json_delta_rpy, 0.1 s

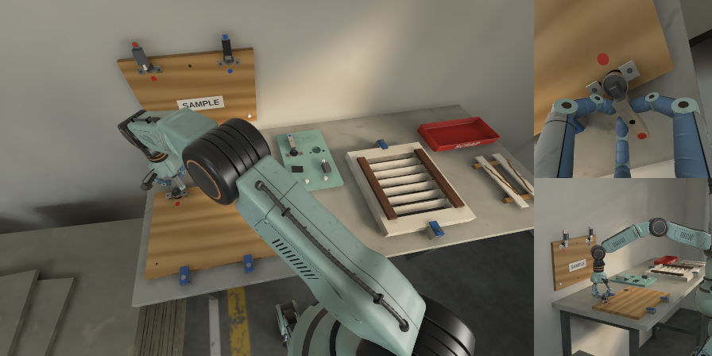R 498 428 42, 1 -3 -100, 86 52 -1, 20, tips 0 -17 132, 19 10 132, -14 7 131. Base. Camera 41 197 679, 55 -10 -83, -17 -98 0

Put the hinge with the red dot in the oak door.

{"arm": {"position": {"x": -0.2, "y": 0.1, "z": -3.1}, "grip": 0.03}}
